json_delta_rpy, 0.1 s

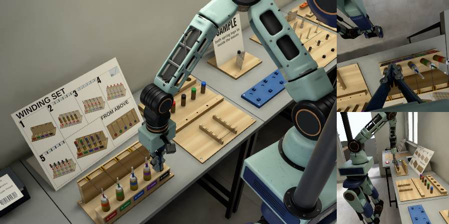R 299 318 132, 0 0 -100, -18 98 0, 0. Base. Camera -303 677 1049, 60 -39 -70, -54 -84 1

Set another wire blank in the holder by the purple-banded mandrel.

{"arm": {"position": {"x": 1.8, "y": 4.7, "z": -1.9}, "rotation": {"roll": -0.4, "pitch": 0.3, "yaw": 0.0}}}
